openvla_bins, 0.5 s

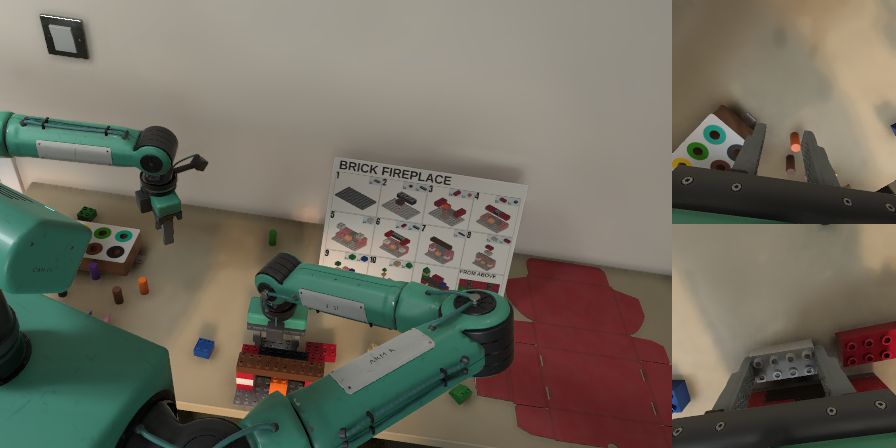R -121 245 1179, -11 72 69, 99 13 2, 62. L -360 15 1222, -13 72 68, 51 63 -58, 39. Base. Camera 1012, 11 -72 -68

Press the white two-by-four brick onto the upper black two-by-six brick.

131 104 106 128 128 128 122 128 128 128 128 128 128 91 128 128 128
